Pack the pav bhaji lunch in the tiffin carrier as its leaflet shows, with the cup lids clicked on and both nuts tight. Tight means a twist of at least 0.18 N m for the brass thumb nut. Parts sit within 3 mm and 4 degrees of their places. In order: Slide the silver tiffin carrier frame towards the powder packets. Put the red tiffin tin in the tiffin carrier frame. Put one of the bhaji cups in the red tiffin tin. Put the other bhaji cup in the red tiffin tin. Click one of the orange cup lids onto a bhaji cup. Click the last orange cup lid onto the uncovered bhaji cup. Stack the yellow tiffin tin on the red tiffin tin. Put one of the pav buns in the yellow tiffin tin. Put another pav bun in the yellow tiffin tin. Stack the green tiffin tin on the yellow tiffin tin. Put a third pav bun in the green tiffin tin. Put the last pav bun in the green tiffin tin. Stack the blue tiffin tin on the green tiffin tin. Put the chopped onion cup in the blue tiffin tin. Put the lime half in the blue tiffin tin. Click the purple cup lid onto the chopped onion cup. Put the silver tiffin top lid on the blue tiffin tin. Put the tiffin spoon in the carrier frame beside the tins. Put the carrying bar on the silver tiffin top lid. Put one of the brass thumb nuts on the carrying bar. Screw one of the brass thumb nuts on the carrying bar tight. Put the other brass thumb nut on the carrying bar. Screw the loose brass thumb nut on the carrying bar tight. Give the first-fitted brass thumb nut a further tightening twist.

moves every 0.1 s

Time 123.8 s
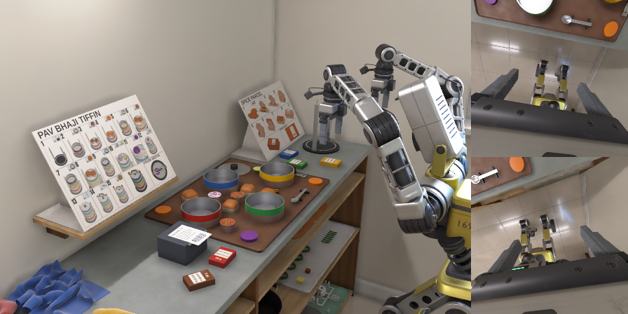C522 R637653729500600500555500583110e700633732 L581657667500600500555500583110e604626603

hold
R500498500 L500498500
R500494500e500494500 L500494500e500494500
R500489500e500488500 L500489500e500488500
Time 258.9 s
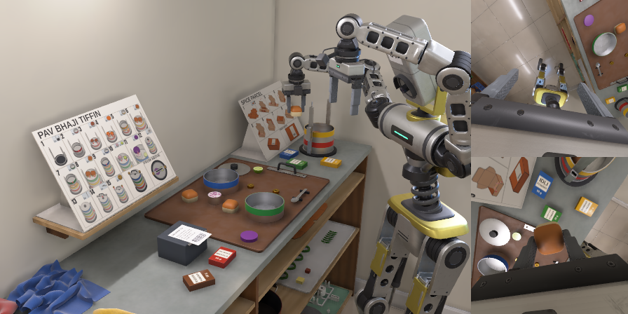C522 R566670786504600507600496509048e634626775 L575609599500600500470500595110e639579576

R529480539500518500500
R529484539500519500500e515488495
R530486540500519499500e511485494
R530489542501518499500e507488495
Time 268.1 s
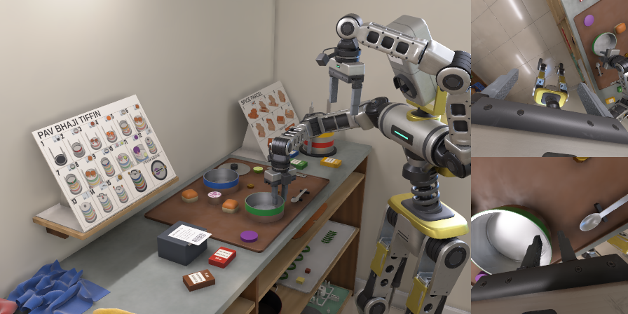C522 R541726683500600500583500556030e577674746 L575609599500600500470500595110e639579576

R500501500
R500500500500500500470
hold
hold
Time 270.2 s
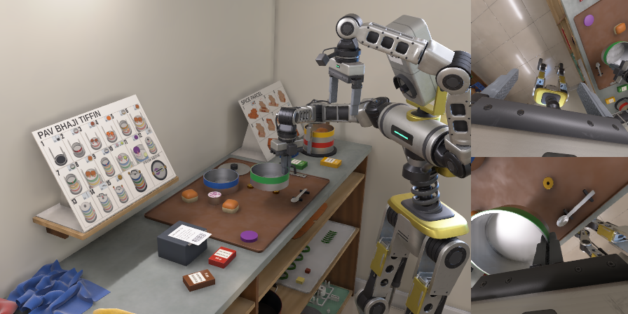C522 R548700696499600499590501543003e581663756 L575609599500600500470500595110e639579576

R522477542500513499500
R522478543500514499500
R521479543500514500500
R521479543500513500500
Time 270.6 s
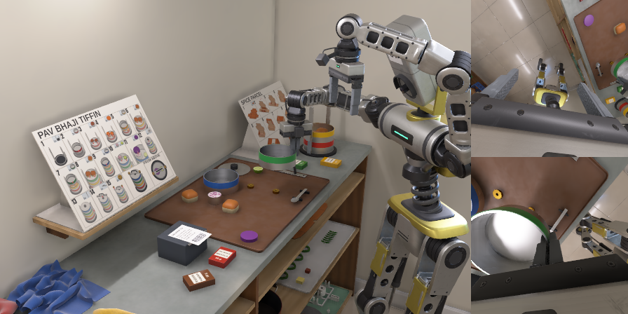C522 R558691716500600499597500524003e599649770 L575609599500600500470500595110e639579576

R522478543500513500500
R522478542500513500500e553464511
R521478542500513500500
R521479543501513500500
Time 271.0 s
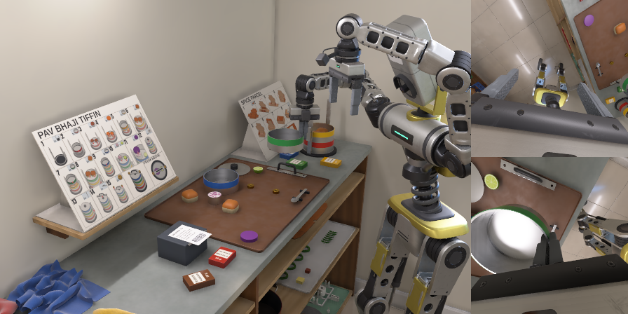C522 R567681734500600499600500504003e623633776 L575609599500600500470500595110e639579576

R521479543501514500500
R521478543500514500500
R522478543500513500500
R521478543500513500500
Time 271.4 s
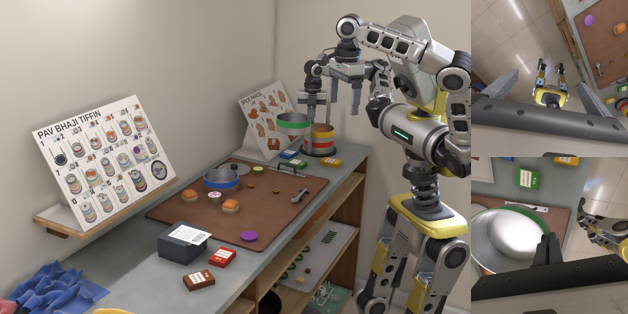C522 R577671754500600499598500483003e644625774 L575609599500600500470500595110e639579576

R521478543501513500500e529497492
R521479543501513500500
R522481543500513500500
R522483544500513500500
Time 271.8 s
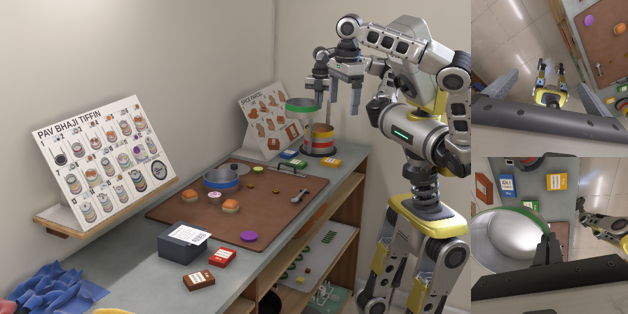C522 R587663773500600499593500463002e656624770 L575609599500600500470500595110e639579576

R522486545501514500500
R523490546501514499500
R523493546501513499500
R523496546501513500500
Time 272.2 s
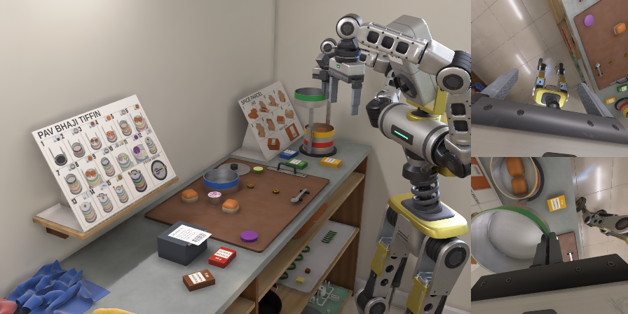C522 R596659791500600499584499446002e661622767 L575609599500600500470500595110e639579576

R523499547501513500500
R523500547501513500500
R522501544501512500500
R517501535501510500500
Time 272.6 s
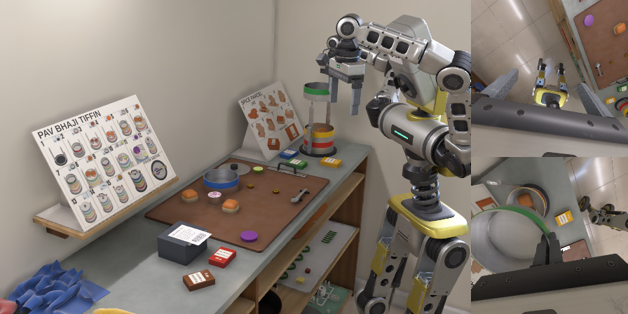C522 R606659811500600499572499431002e661622767 L575609599500600500470500595110e639579576

R511501525501507500500
R505501513
R501500504501501500500
hold
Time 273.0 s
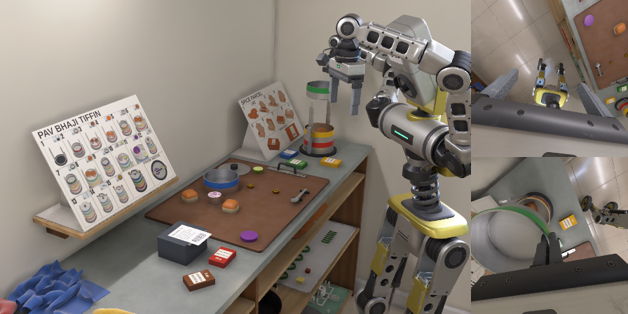C522 R610659818500600499567500426002e659622768 L575609599500600500470500595110e639579576

hold
hold
hold
R500513500
R500526500
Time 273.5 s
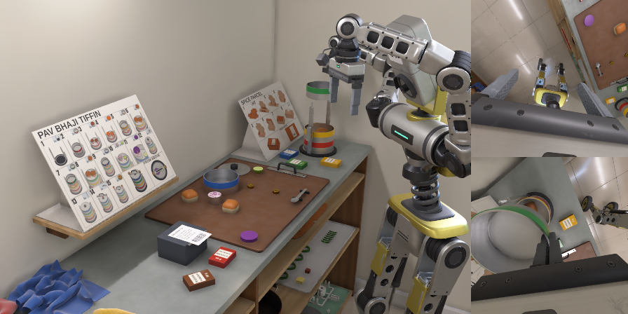C522 R610661818500600500567500426002e659623768 L575609599500600500470500595110e639579576

R499533500
R499535500
R500536500
R500535500
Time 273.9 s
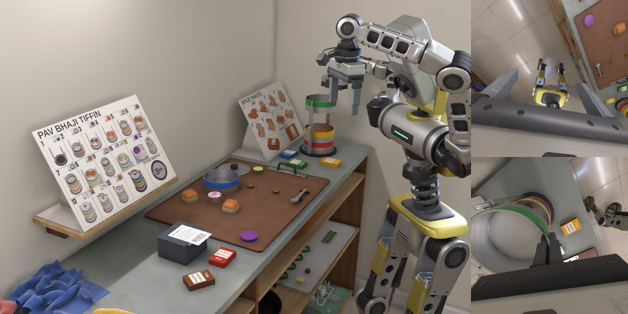C522 R609677818500600499567500426002e662630769 L575609599500600500470500595110e639579576

R500535500
R500535500
R500530500
R500522500
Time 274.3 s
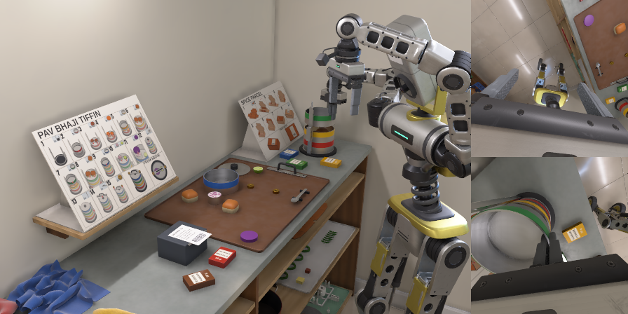C522 R610692818500600499567500426002e663635770 L575609599500600500470500595110e639579576

R500511500
R500503500
hold
hold
R500502500
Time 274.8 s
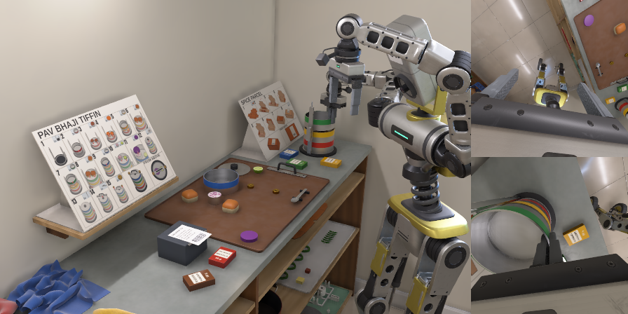C522 R610695818500600500567500426002e663636770 L575609599500600500470500595110e639579576

R500505500
R499506500
R500505500
hold
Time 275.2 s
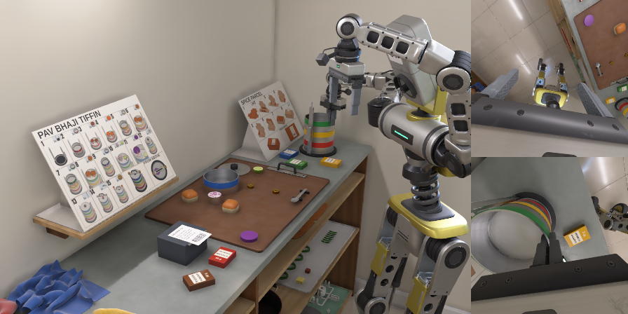C522 R609698818500600500567500426002e663637770 L575609599500600500470500595110e639579576

R500500500
hold
hold
R500500500500500500519
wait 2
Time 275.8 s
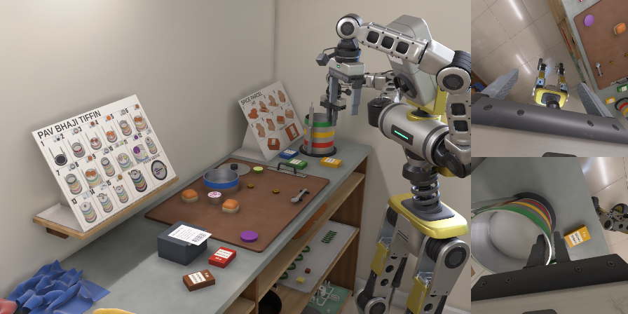C522 R609698818500600500567500426017e663637770 L575609599500600500470500595110e639579576

hold
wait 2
R500484500
R502469498
R514468489
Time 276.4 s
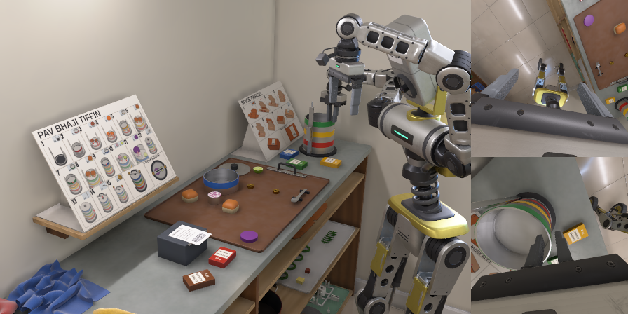C522 R610691818500600500567500426021e664635769 L575609599500600500470500595110e639579576

R524475479500500500540
R520486475500496500540e526503485
R509496475499492500540e518529493
R504501476499491499518e509557499 Le500501499
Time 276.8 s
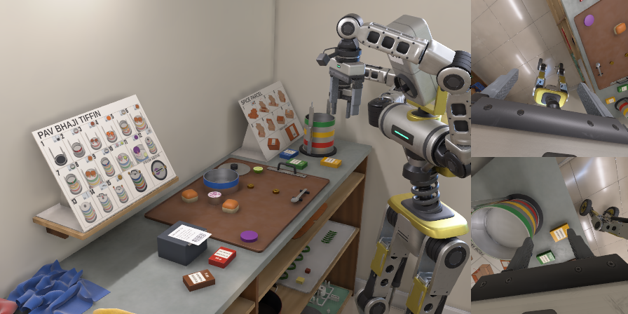C522 R617684807500600500572500430063e674638764 L575609599500600500470500595110e639579576

R502501476500490499500e501562500
R487499471500483500500e499525500
R471498464500474499500e496486504
R463499460500470498500e489479509
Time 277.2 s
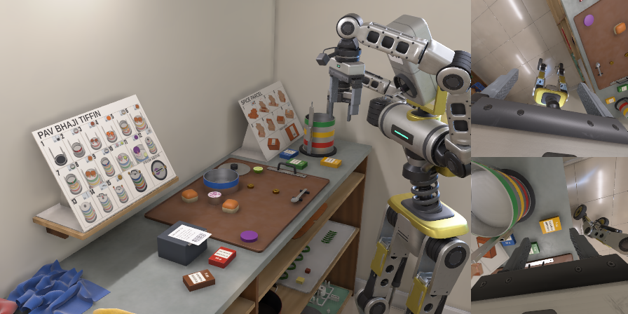C522 R612683794500600501588500452072e674649764 L575609599500600500470500595110e639579576

R461500461500469499500e483482511
R461502462500469500500e477486513
R461504462500469500500e472495515
R461506462500469500500e466501516
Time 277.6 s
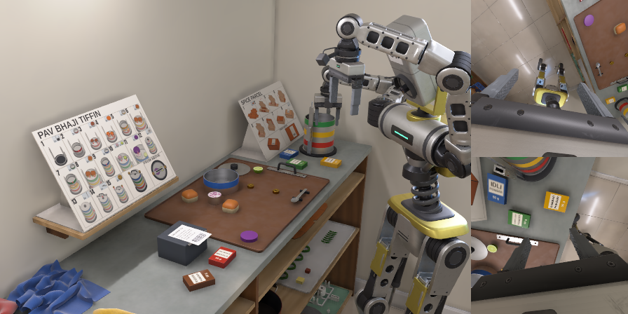C522 R595684777501600502600499497072e665643770 L575609599500600500470500595110e639579576

R461508463500470500500
R462510463500470500500
R462511463500470500500
R462512463500470500500
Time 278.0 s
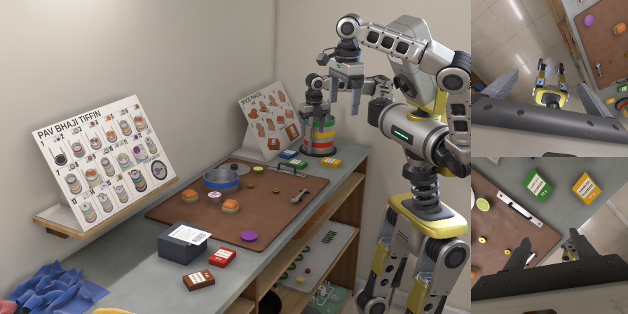C522 R578689761501600503590498543072e647643776 L575609599500600500470500595110e639579576

R462512463501469500500
R462512463501470501500
R462512463500470501500
R462512464500470501500
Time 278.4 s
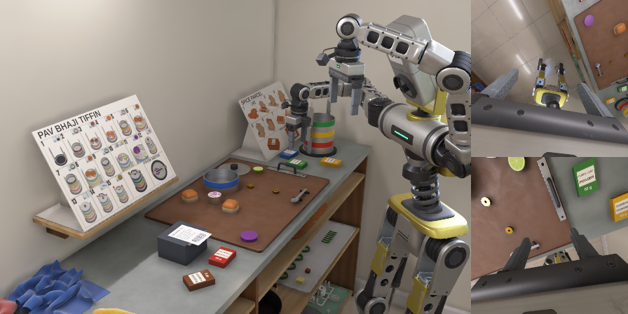C522 R561694744499600504561497580072e624643777 L575609599500600500470500595110e639579576

R462512464500470501500
R462512463501470501500
R462512463501470501500
R462512463500470501500
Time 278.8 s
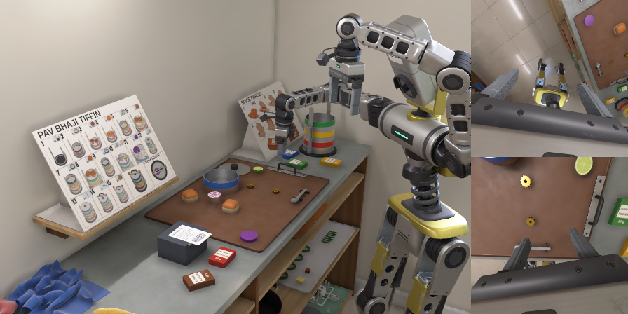C522 R544700728497600504518496598072e601647771 L575609599500600500470500595110e639579576

R462511463500470501500e456505477
R462512463500470501500
R462511463500470502500
R463513463500470501500
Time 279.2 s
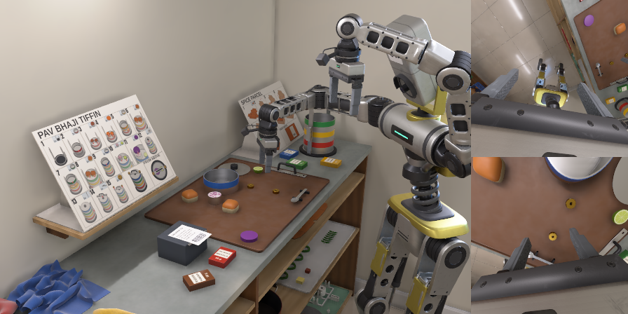C522 R527705711494600502472496596072e582649759 L575609599500600500470500595110e639579576

R462512463500470501500
R462512463500470502500
R462512463500470502500
R463512463500470502500e473503456
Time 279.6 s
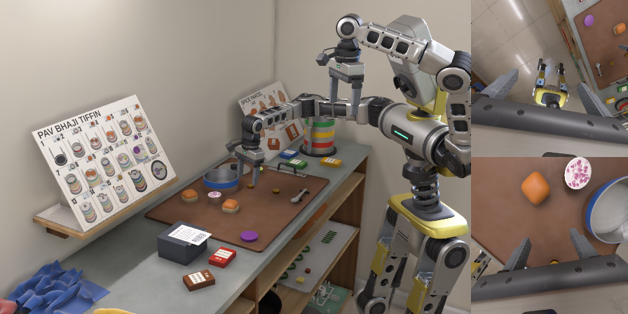C522 R510711694493600499431496573072e568653742 L575609599500600500470500595110e639579576

R464511465500471502500
R471508472500477501500
R480506481499484501500
R489503491499492501500
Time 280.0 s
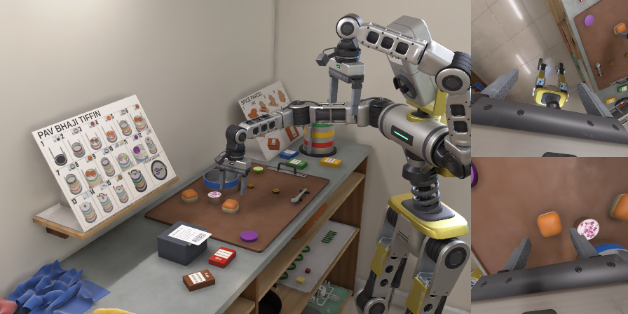C522 R497715681493600496410496544072e560655725 L575609599500600500470500595110e639579576

R496501498500498501500
hold
hold
hold
hold
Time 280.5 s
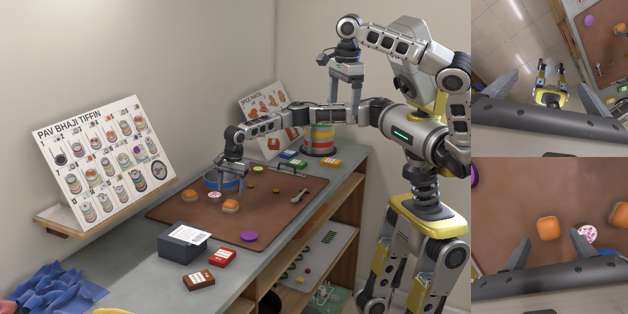C522 R496715681492600496409495542072e560655724 L575609599500600500470500595110e639579576

R499500501
hold
hold
hold
R501515500
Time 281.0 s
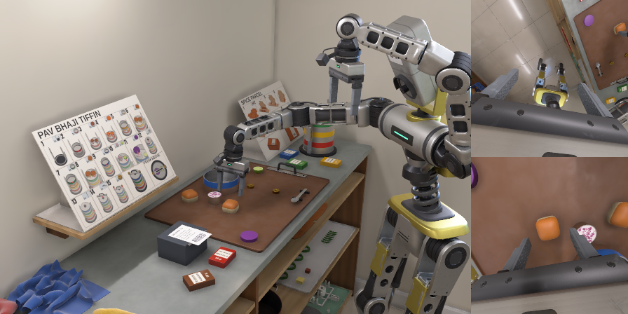C522 R496715681492600496409495542072e560655724 L575609599500600500470500595110e639579576

R501528500
R500530500
R500523499
R501516499
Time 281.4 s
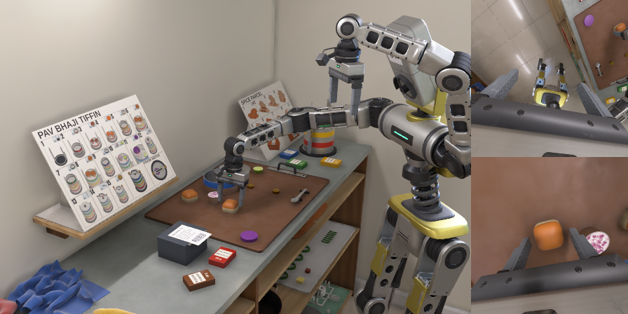C522 R496726681492600496409495542072e560660722 L575609599500600500470500595110e639579576

R500511500
hold
R500501500
R501500500500501500475
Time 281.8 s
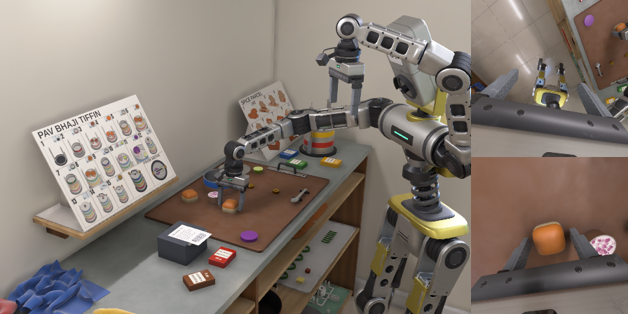C522 R496730681492600496409495542072e560662721 L575609599500600500470500595110e639579576

hold
hold
hold
hold
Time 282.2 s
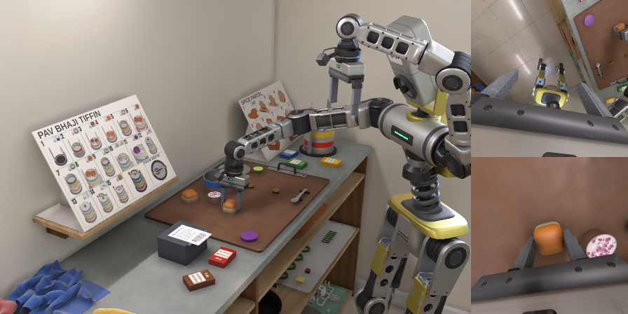C522 R496729681492600496410495543048e560662721 L575609599500600500470500595110e639579576

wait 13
R500501500
hold
hold
R500485500
R501467502
R506456509e502478519
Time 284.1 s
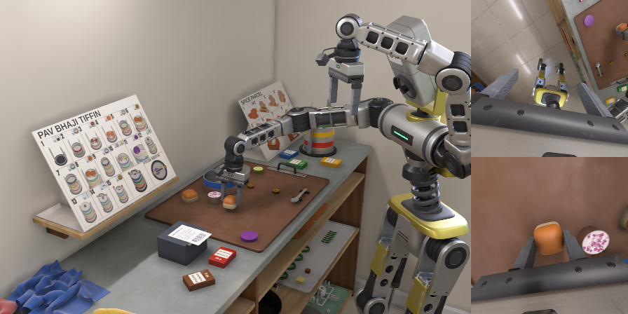C522 R496722681492600496410495543048e560659723 L575609599500600500470500595110e639579576

R513455517e506477528
R519462528500501499500e513481537
R524471537500502499500
R528477541500502500500
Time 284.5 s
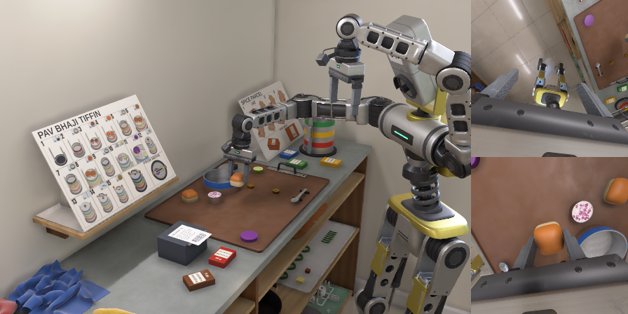C522 R504706693492600496410495544048e566650739 L575609599500600500470500595110e639579576

R529480543500502500500
R529480543500502499500
R529480543500502499500
R529481543500502499500
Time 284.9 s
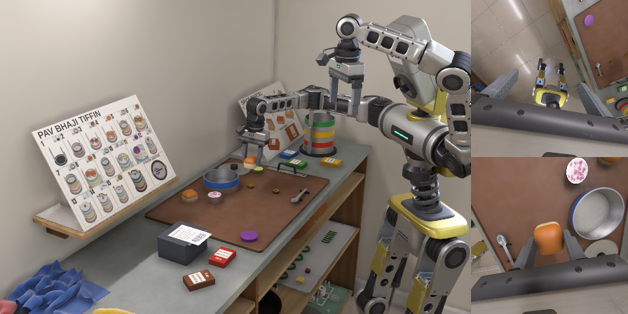C522 R517697711492600496412494547048e579648757 L575609599500600500470500595110e639579576

R529481543500502499500
R529481543500502500500
R529481543500502500500
R529481543500503499500
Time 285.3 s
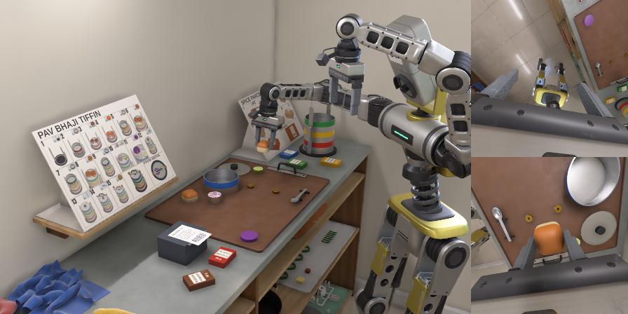C522 R530688731491600497413494550048e596646769 L575609599500600500470500595110e639579576

R528480542
R528481542500502499500
R529481543500502500500
R529481543500502500500
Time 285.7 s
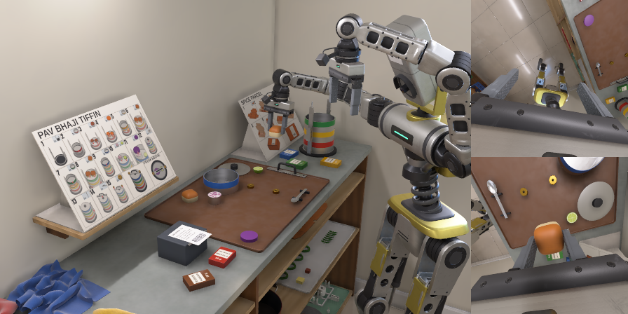C522 R541681747492600497415495553048e613645776 L575609599500600500470500595110e639579576

R529481542500502499500e530503507
R528481542500502499500e526504505
R528481543500502500500e527499503 Le499499500
R528482543501503500500e529491501
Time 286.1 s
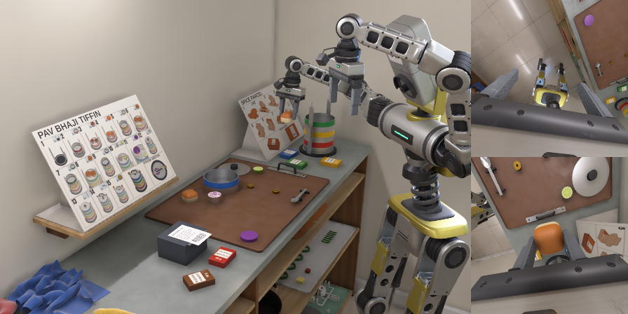C522 R556671769491600496417495555048e626645778 L575609599500600500470500595110e639579576

R529482543e527485500
R529484543500502499500e528479498
R529487544500502500500e527474496
R530490544500502500500e528473493
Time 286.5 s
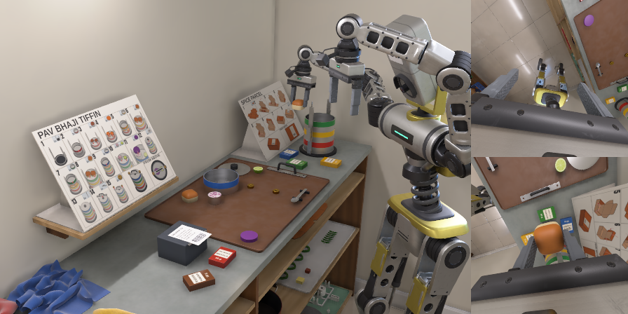C522 R569664788492600497419495558048e639637777 L575609599500600500470500595110e639579576

R530492544500503500500e522473492
R530495545501503500500e517474491
R530498546501502500500e512484493
R530501546501502500500e504495498
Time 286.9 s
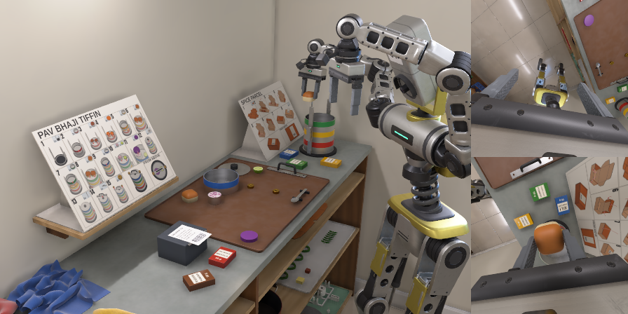C522 R581661805492600497421495561048e646626774 L575609599500600500470500595110e639579576

R529502544501502500500
R524502535500502500500
R517502524
R508502512
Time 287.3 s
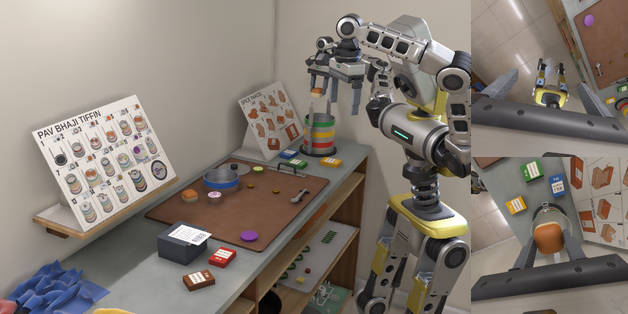C522 R593662824491600497423495563048e645627774 L575609599500600500470500595110e639579576

hold
hold
hold
R500513501
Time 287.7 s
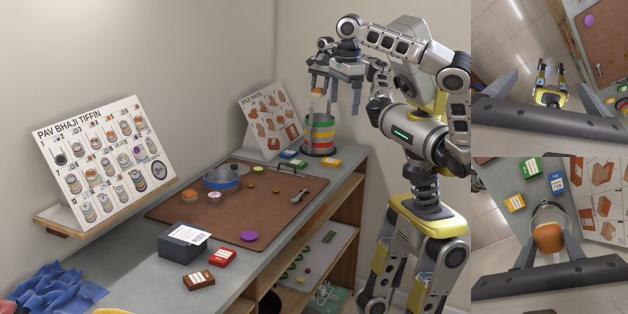C522 R594662824492600497422495563048e645627774 L575609599500600500470500595110e639579576

R500527501
R499535500
R500539500
R500540500
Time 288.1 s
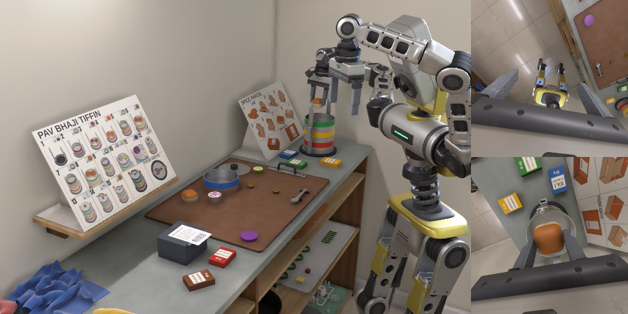C522 R594677825492600497422495563048e648633775 L575609599500600500470500595110e639579576

R500539500
R500539500
R500537501500501500500
R500529500
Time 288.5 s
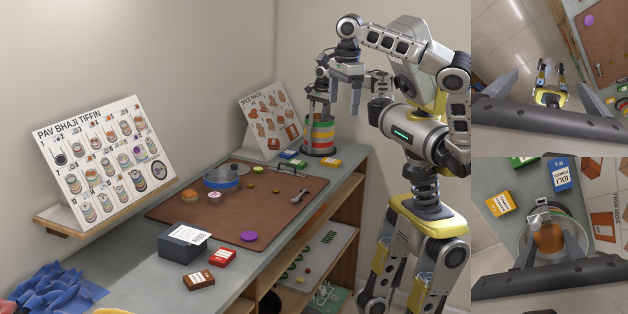C522 R594694825492600497423495564048e649639775 L575609599500600500470500595110e639579576

R500520500
R500513500
R500509500
R500505500
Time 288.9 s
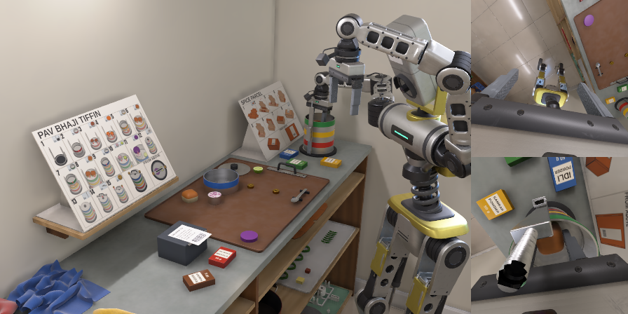C522 R594701825492600497423495564048e649641775 L575609599500600500470500595110e639579576

R500501500
hold
hold
hold
R500500500500500500513
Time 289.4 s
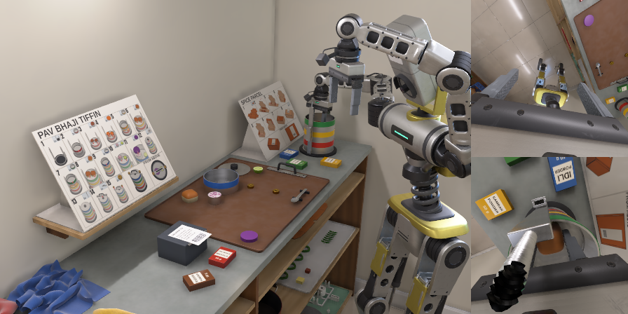C522 R593702825491600497423495564049e649641775 L575609599500600500470500595110e639579576

hold
hold
hold
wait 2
R500484500
